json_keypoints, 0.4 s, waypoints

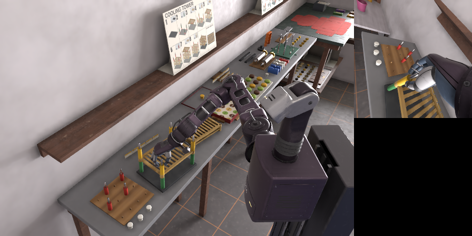R 395 -305 162, 3 2 -100, 100 5 3, 19, tips 13 24 105, 20 55 105, 6 55 105, -9 36 48, -18 35 43. Base. Camera 361 587 1090, -2 -79 -61, -100 3 1
{"arm": {"points": [391.4, -307.3, 282.2, 375.3, -306.3, 161.7, 414.2, -304.5, 162.9], "thumb": [12.5, 23.7, 104.8], "index": [20.1, 55.1, 105.1], "middle": [5.7, 55.3, 105.3], "ring": [-8.9, 35.7, 47.5], "little": [-18.3, 35.1, 43.3]}, "base": [0.0, 0.0, 0.000]}

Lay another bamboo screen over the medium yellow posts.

{"arm": {"points": [371.7, -336.7, 352.3, 354.3, -335.8, 231.9, 393.6, -333.9, 232.7], "thumb": [12.5, 22.8, 104.8], "index": [20.1, 56.1, 105.1], "middle": [5.7, 56.2, 105.3], "ring": [-7.8, 33.6, 52.4], "little": [-17.5, 32.9, 46.3]}, "base": [0.1, 0.4, 0.000]}
